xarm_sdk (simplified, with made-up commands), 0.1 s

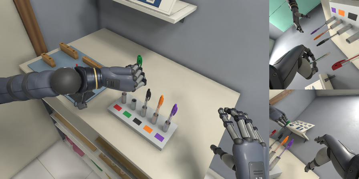R 541 -253 181, 67 61 -42, 31 28 91, 96, tips 15 -12 123, 21 106 124, 4 106 125, -13 107 122, -28 104 102. L 555 31 216, 99 7 -11, -7 100 0, 0, tips 17 -35 106, 19 -54 108, 7 -45 65, -10 -42 58, -21 -41 53. Base. Camera 214 -182 553, 58 38 -72, 61 -79 8
right.set_servo_cartesian([541.5, -253.1, 180.5, 115.0, 0.0, 132.0])
right.set_gripper_position(850)
right.move_thumb(15.0, -12.1, 123.1)
right.move_index(21.1, 105.7, 124.2)
right.move_middle(4.0, 106.4, 125.3)
right.move_ring(-12.5, 106.7, 121.6)
right.move_little(-28.2, 104.4, 102.2)
left.set_servo_cartesian([555.5, 31.4, 216.4, 179.3, 83.9, -176.7])
left.set_gripper_position(0)
left.move_thumb(17.4, -35.4, 106.2)
left.move_index(19.2, -53.8, 107.8)
left.move_middle(6.6, -44.8, 64.7)
left.move_ring(-10.2, -41.8, 57.8)
left.move_little(-21.4, -41.2, 52.6)
base.move(0.0, 0.0, 0.0)

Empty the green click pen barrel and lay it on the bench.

right.move_thumb(14.9, -12.0, 123.1)
right.move_index(21.1, 105.6, 124.3)
right.move_middle(3.9, 106.3, 125.3)
right.move_ring(-12.6, 106.7, 121.6)
right.move_little(-28.2, 104.3, 102.2)
left.set_servo_cartesian([555.0, 43.6, 256.0, 186.4, 82.3, -167.5])
left.set_gripper_position(3)
left.move_thumb(18.2, -38.4, 104.6)
left.move_index(19.5, -51.0, 106.1)
left.move_ring(-10.5, -42.1, 57.4)
left.move_little(-20.9, -41.1, 52.6)
base.move(0.1, 0.0, 0.0)
